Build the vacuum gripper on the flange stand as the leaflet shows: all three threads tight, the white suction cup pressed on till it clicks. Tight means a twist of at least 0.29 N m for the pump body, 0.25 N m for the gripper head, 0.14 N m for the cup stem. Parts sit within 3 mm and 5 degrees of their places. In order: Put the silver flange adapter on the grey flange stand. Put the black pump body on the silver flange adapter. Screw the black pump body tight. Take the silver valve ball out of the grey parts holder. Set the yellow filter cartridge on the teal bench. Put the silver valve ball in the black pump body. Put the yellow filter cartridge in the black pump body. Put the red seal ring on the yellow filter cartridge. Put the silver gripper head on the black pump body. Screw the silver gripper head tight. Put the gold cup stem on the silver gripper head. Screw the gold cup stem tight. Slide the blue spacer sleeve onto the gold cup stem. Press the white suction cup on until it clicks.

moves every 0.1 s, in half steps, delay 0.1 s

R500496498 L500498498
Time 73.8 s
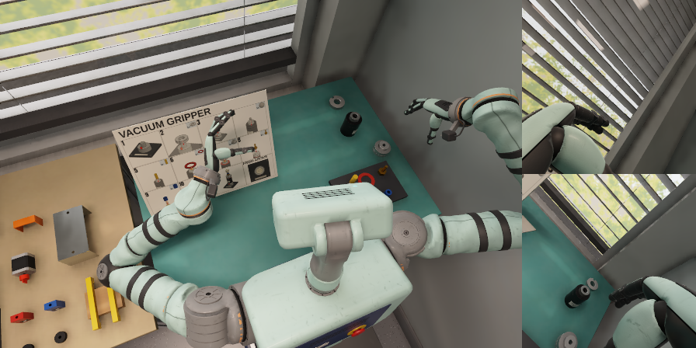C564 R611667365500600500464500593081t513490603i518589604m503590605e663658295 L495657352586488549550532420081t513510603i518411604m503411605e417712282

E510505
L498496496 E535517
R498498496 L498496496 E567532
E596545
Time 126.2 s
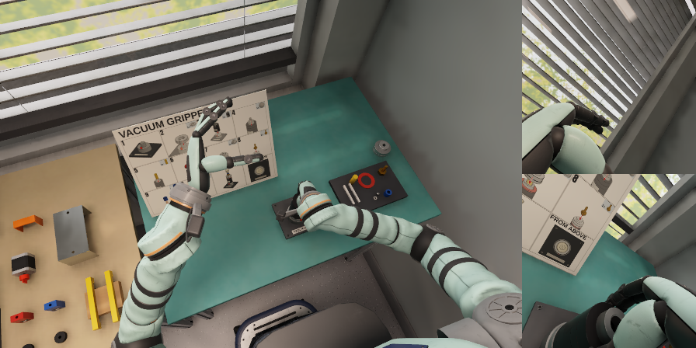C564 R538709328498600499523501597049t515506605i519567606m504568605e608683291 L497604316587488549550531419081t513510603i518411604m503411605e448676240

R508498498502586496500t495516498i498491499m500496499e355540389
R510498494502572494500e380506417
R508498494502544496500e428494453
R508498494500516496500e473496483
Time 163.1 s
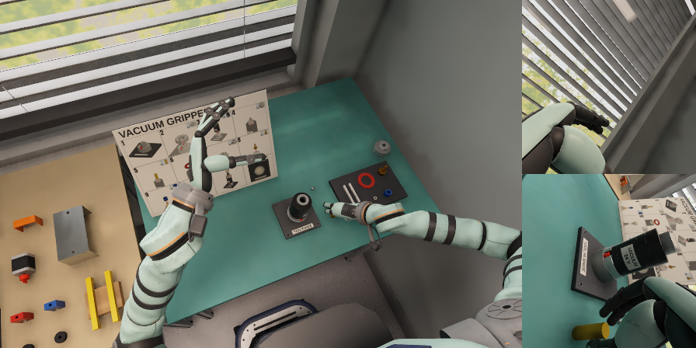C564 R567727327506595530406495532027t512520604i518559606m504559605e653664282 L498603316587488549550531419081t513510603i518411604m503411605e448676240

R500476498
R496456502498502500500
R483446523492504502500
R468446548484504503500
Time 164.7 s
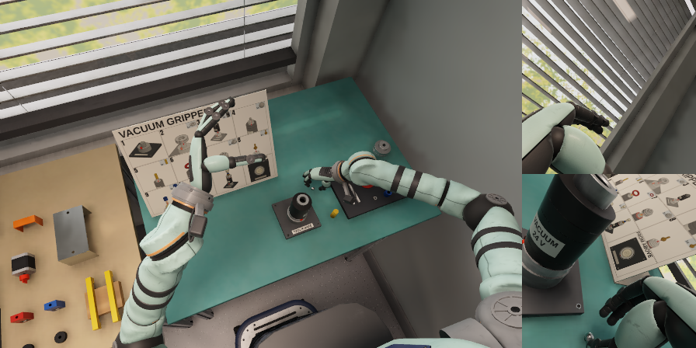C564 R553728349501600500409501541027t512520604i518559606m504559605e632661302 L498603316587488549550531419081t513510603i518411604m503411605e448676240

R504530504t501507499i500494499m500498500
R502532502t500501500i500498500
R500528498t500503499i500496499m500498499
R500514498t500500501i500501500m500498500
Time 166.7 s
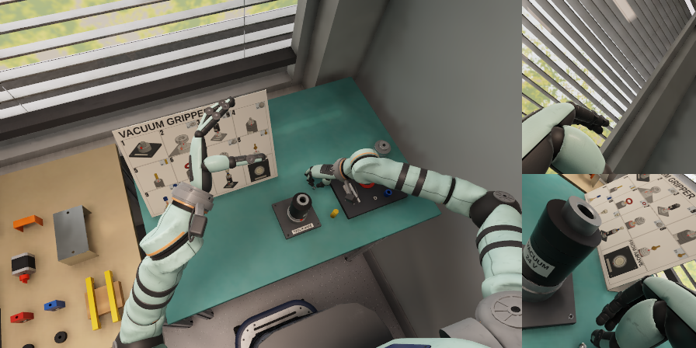C564 R552719347500600501409500542007t513530603i517547605m504551605e634658302 L498603316587488548550531419081t513510603i518411604m503411605e448676240

R474418461t500501501i500498501m500496500
R470424453i500497501
R463438442t500503501i500495500m500495501
R459456436t500504500m500496500
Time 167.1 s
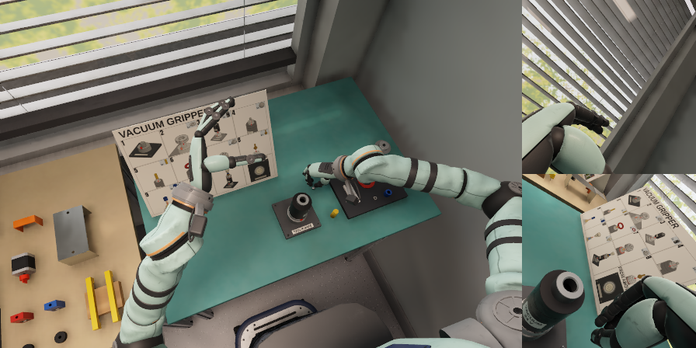C564 R546702338500600501409499542003t513531604i517545606m504547605e636650305 L498603316587488548550531419081t513510603i518411604m503411605e448676240

R472476455t500505500m500495500
R489492482t500502499i500497499m500499499
Rt500506498i500494498m500498499
Rt500506498m500498499
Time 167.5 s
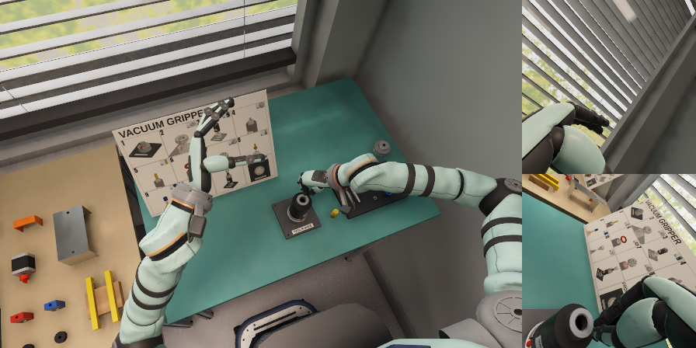C564 R541698331500600501409500542000t513534604i517543606m504543605e634649306 L498603316587488548550531419081t513510603i518411604m503411605e448676240

R502496500t500504499i500497499m500499500
R511486512t501501500i500501500m500502501
R521482527t501495500i500507501m500508501
R532508543t501491500i500511500m500511500
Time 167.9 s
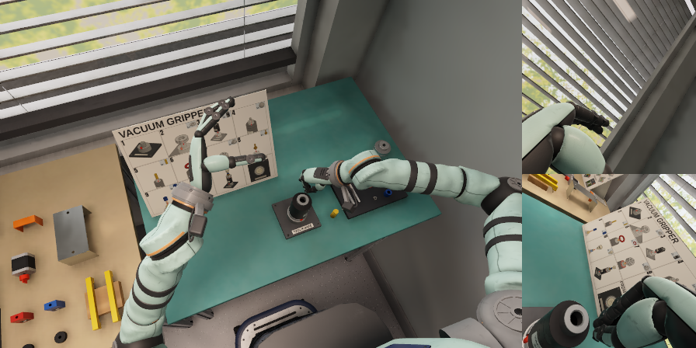C564 R542696333500600500409500542000t512534605i518542605m504544605e635648306 L498603316587488548550531419081t513510603i518411604m503411605e448676240

R538544552t500491500i500508499m500510500
R534568548i500510499
R528582539i500506500
R523588529
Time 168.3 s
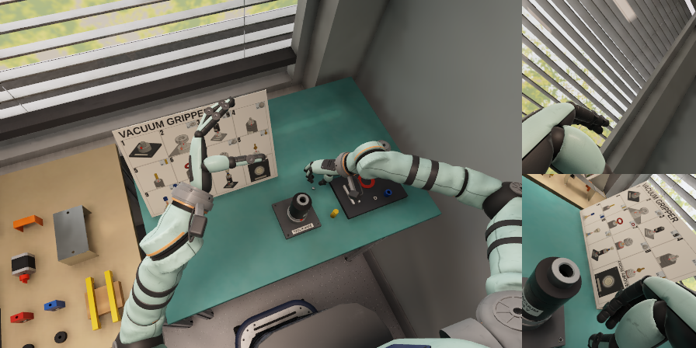C564 R549705343500600500409500542015t513525605i518551605m504554605e637650305 L498603316587488549550531419081t513510603i518411604m503411605e448676240

R519586521
R513572515
R508552508
R504526502
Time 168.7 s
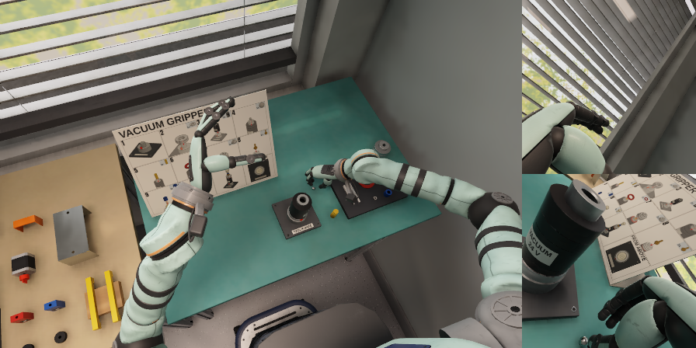C564 R554725349500600500409500542018t513524605i518554605m504555605e634659302 L498603316587488549550531419081t513510603i518411604m503411605e448676240

hold
hold
hold
hold
R498516500500498498500
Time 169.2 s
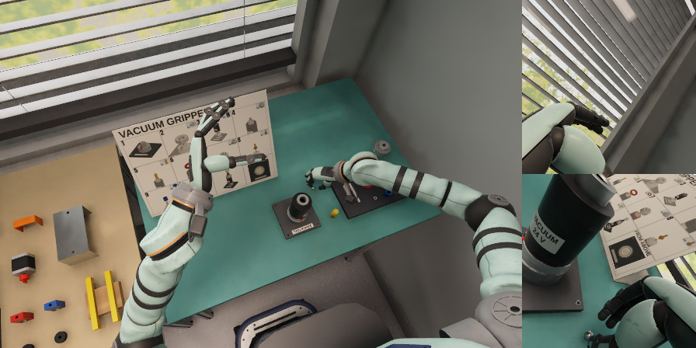C564 R554728349500600500409500542018t513524605i518554605m504555605e633661301 L498603316587488549550531419081t513510603i518411604m503411605e448676240

R496534502
R498534502
R500526498
R500514498
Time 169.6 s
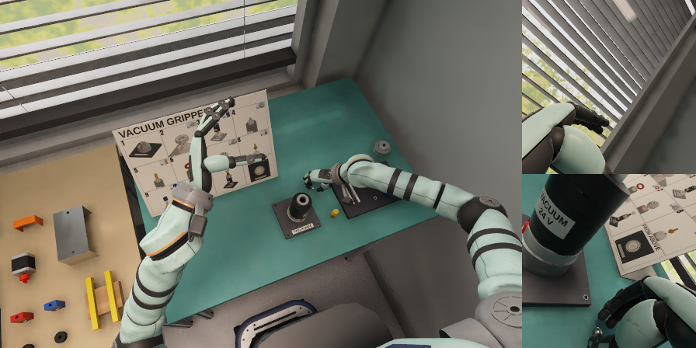C564 R554734350501600500409501541018t513524605i518554605m504555605e630664301 L498603316587488549550531419081t513510603i518411604m503411605e448676240

hold
Ri500501500
hold
Rt500503500i500498500m500497500
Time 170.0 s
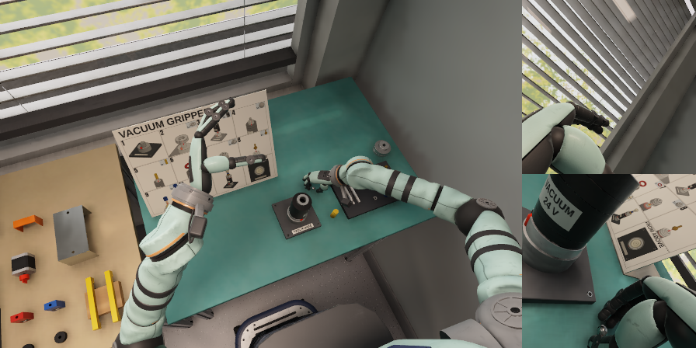C564 R554735350500600500409500541018t512524604i518554605m504555605e629664301 L498603316587488548550531419081t513510603i518411604m503411605e448676240

Rt500505500i500496500m500495500
R502500498m500495500
Rt500506500i500495500m500495500
Rt500506500i500495500m500495500
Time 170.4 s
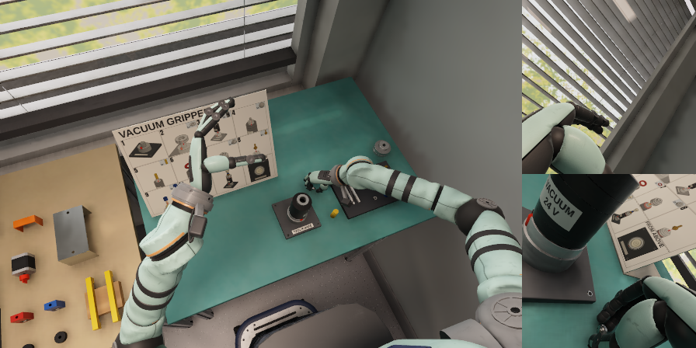C564 R554735350501600500409501541012t512526605i518550605m504550605e629664301 L498603316587488548550531419081t513510603i518411604m503411605e448676240

Rt500507499i500495500m500495500
Rt500508499i500495500m500495500
Rt500505499m500499500
Rt501509497i500497498m500498498
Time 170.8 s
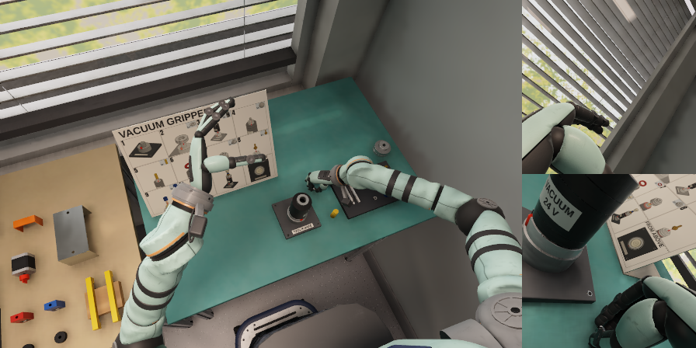C564 R554735350501600500409501541006t513527606i518546606m504546606e629664301 L498603316587488548550531419081t513510603i518411604m503411605e448676240

Rt501512496i499496497m500497498
hold
R498500498i499495498
R498494498m500496498
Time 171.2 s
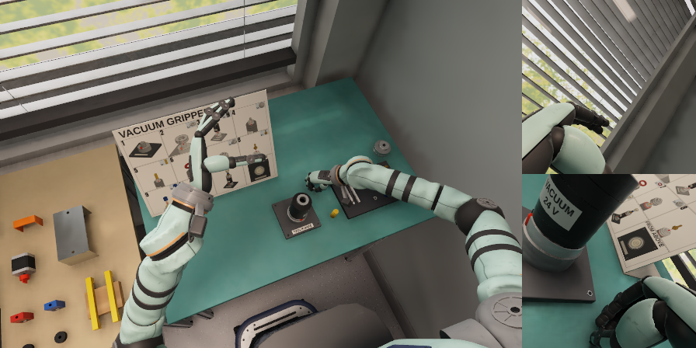C564 R554735350501600500409501541005t513529605i517546605m503546606e629664301 L498603316587488549550531419081t513510603i518411604m503411605e448676240

R498488498
R498468496t500509498i500495499
R498448492t500508498i500496499
R495428488
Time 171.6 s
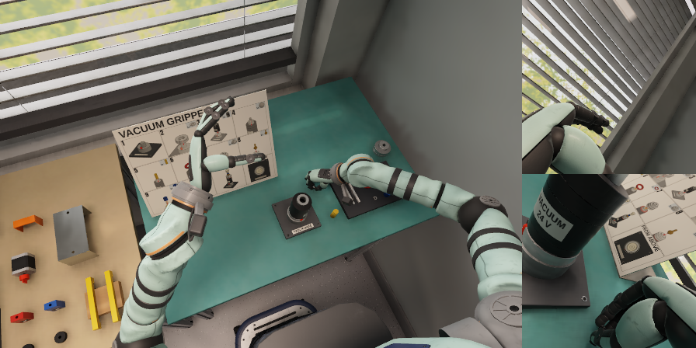C564 R553731350501600500409500541004t513529605i517546605m503546605e631663301 L498603317587488549550531419081t513510603i518411604m503411605e448676240

R489414482t500509497i500495498
R485412475t500510497
R478414467
R472418459t500510497
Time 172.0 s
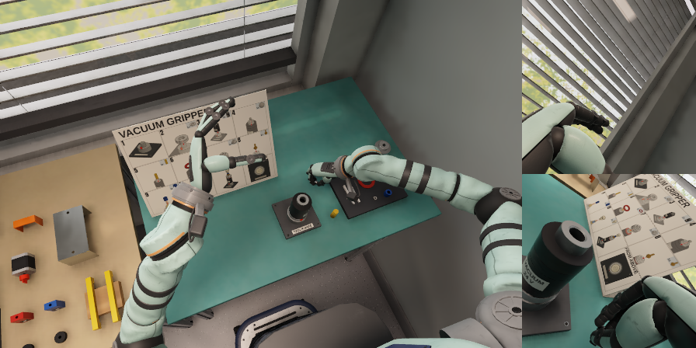C564 R551713346501600501409500541004t513529605i518545605m503546605e635655303 L498603316587488548550531419081t513510603i518411604m503411605e448676240

R468426451m501495498
R461442442
R459460438498500500500
R465480446
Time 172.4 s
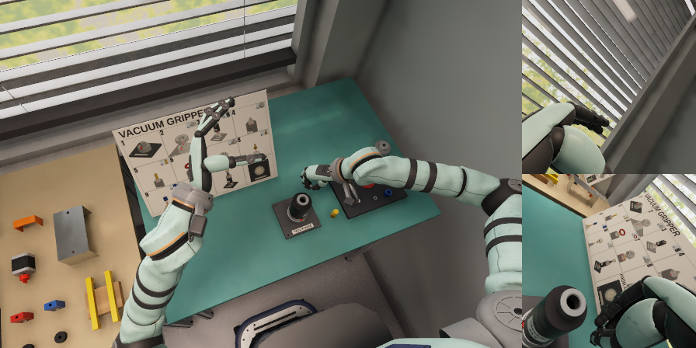C564 R543699335501600501409500542004t513530605i518545605m503547606e635649306 L498603316587488548550531419081t513510603i518411604m503411605e448676240

R474496459
R485500479
hold
hold
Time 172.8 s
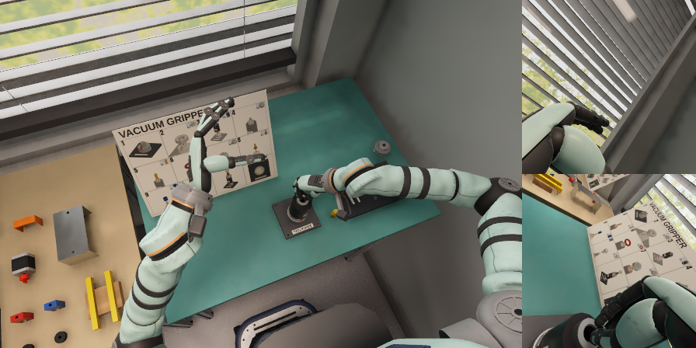C564 R538698328501600500409501542004t513530605i518545605m503547606e632650307 L498603316587488548550531419081t513510603i518411604m503411605e448676240

hold
R500506494
R500514490500500502500
R500510492
hold
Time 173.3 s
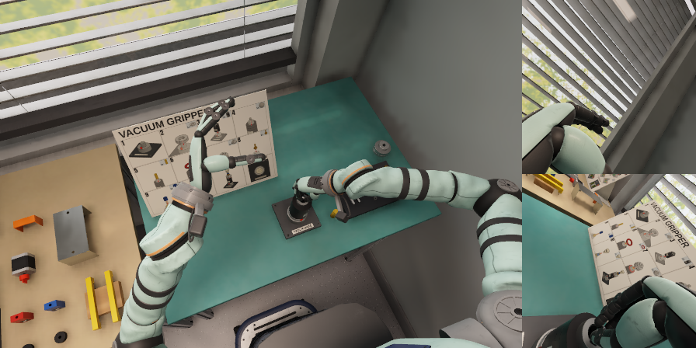C564 R538700327500600500409500542004t513530605i518545605m503547606e632652306 L498603316587488548550531419081t513510603i518411604m503411605e448676240

hold
hold
Rt500505499i500498499m500497499
Rt500499500i500499500m500499500
Ri500501500m500501500
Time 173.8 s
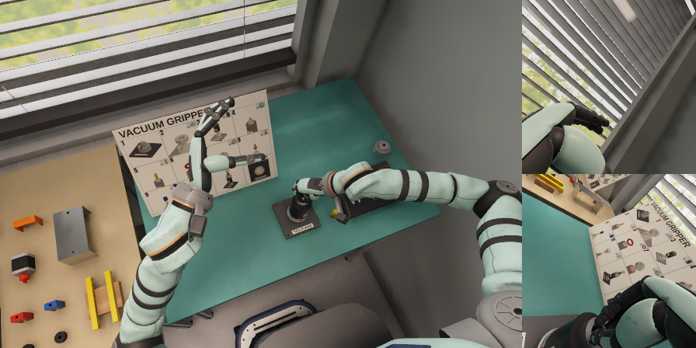C564 R538700327500600500409500542004t513529605i518545605m503547606e632652306 L498603316587488549550531419081t513510603i518411604m503411605e448676240

Rt500499500i500502500m500502500
Rt500499500i500503500m500503500
Rt500498500i500503500m500503500
Rt500493499i500509500m500508499
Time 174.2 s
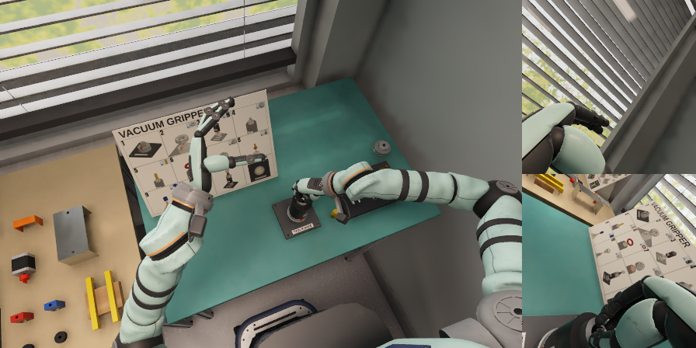C564 R538700327500600500409500542008t512527605i518547605m503549606e632652306 L498603316587488549550531419081t513510603i518411604m503411605e448676240

Rt500495499
hold
hold
hold
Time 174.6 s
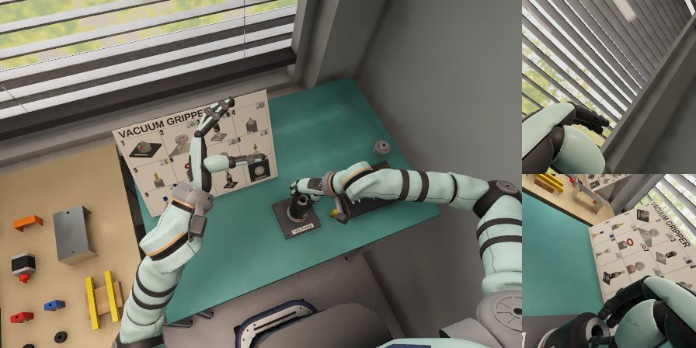C564 R538700327500600500409500542021t512522604i518555605m503556605e632652306 L498603316587488549550531419081t513510603i518411604m503411605e448676240

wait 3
R500492498t500496500i499504500m500503500
R504484498502500500500
R520472497508496498500i500503500
R540468496512492497500
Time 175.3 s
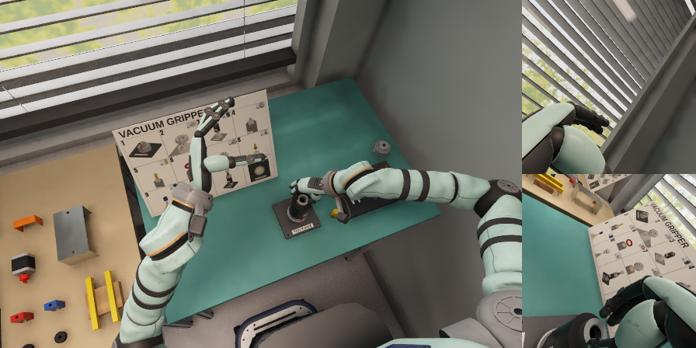C564 R538699327500600500409500542027t512520604i518559605m503559605e633651306 L498603316587488549550531419081t513510603i518411604m503411605e448676240

R566486497518488497500
R584512496524484495500
R582540496526482493500
R572560497524484493500
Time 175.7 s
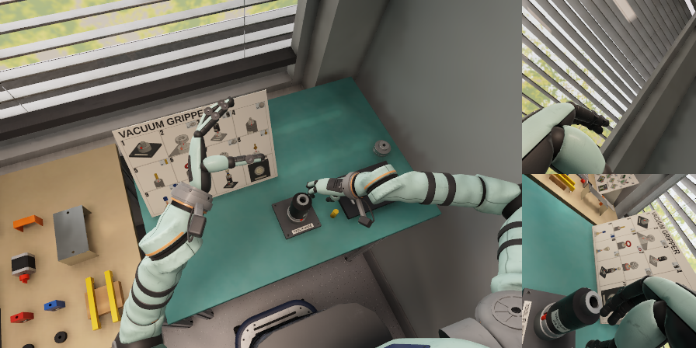C564 R552697327502599514406497533029t512518604i518560605m503560605e645646301 L498603316587488548550531419081t513510603i518411604m503411605e448676240

R556574497524484491500
R544578496524486491500
R530566495520488493500
R518548495514492493500
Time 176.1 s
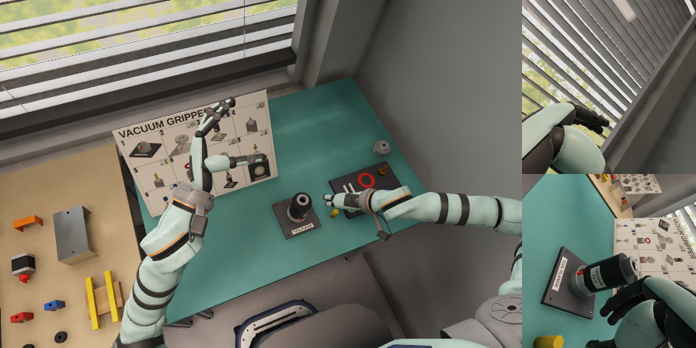C564 R565713327505594533402498520029t512518604i518560605m503560605e654650291 L498603316587488548550531419081t513510603i518411604m503411605e448676240

R508524496
hold
R500498498
hold
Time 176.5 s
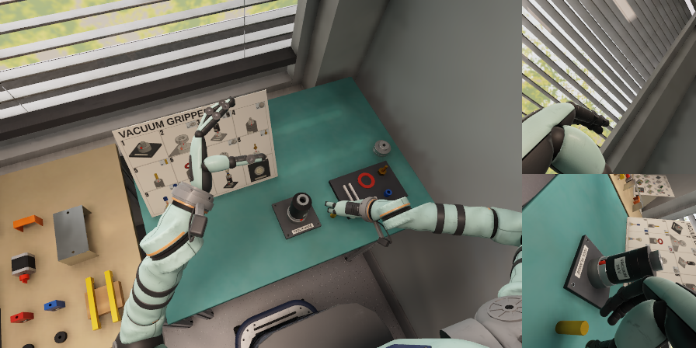C564 R568720327507592538401500517029t512518604i518560605m503560605e654654288 L498603316587488548550531419081t513510603i518411604m503411605e448676240

R498500498
R498514498502498500500
R498528500
R498532500
R498528498
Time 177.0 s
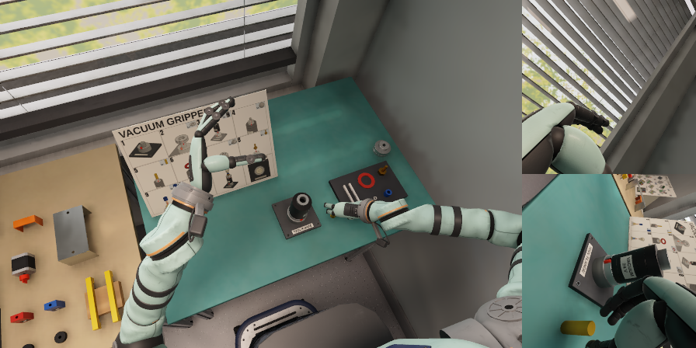C564 R568724327506592539401500516029t512518604i518560605m503560605e653657288 L498603316587488549550531419081t513510603i518411604m503411605e448676240

R500514496
hold
hold
hold
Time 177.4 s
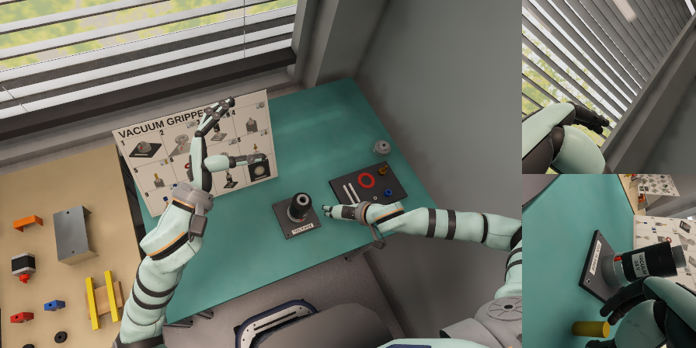C564 R568728327506592539401500516029t512518604i518560605m503560605e652659287 L498603316587488549550531419081t513510603i518411604m503411605e448676240

Rt500503500i500498500m500497500
Rt500508500i500492500m500495500
Rt500510500m500495500
Rt500504500i500495500m500495500
Rt500503500i500496500m500495500
Ri500498500m500499500
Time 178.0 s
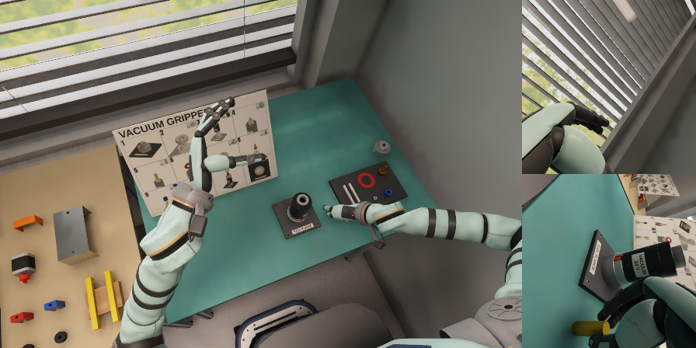C564 R568728327506592539401500516015t512526604i518553605m503554605e652659287 L498603316587488549550531419081t513510603i518411604m503411605e448676240

Rt501506498i499496498m500499499
Rt501509497i499494498m500499499
Rt501506498i500496498
Ri500495499
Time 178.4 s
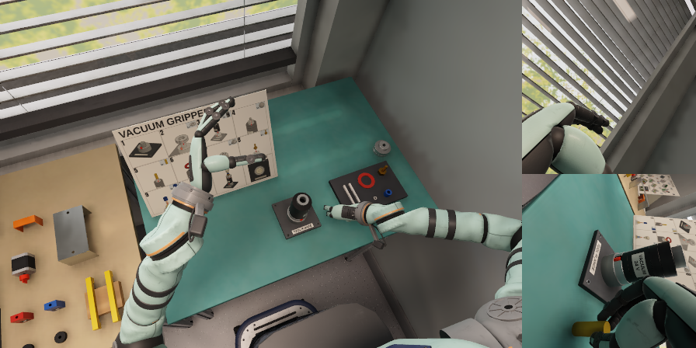C564 R568728327506592539401500516011t513528604i517551605m503552605e652659287 L498603316587488549550531419081t513510603i518411604m503411605e448676240

Rt501505499
hold
Ri499494498m500498499
Rt501507498
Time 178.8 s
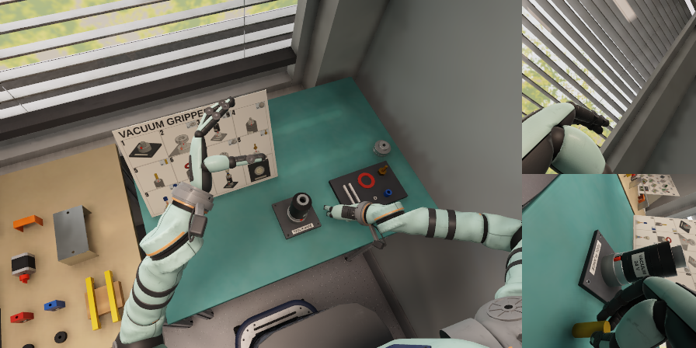C564 R568728327506592539401500516011t512528604i518551605m503552605e652659287 L498603316587488549550531419081t513510603i518411604m503411605e448676240

R500494498
R498474498500498500500i500494498
R494448498500496500500
R486426499500492500500t501508498
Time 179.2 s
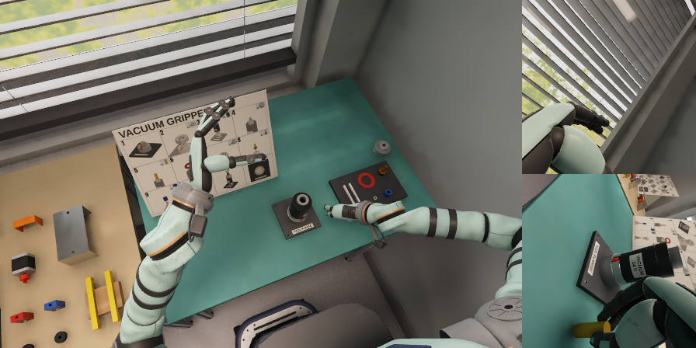C564 R567725327506592539401500515011t512528604i517551605m503551604e653658287 L498603316587488549550531419081t513510603i518411604m503411605e448676240

R478412499500488500500i500493498
R470410497500486500500t501509498
R460412498498486500500m501498500
R450416498498486500500
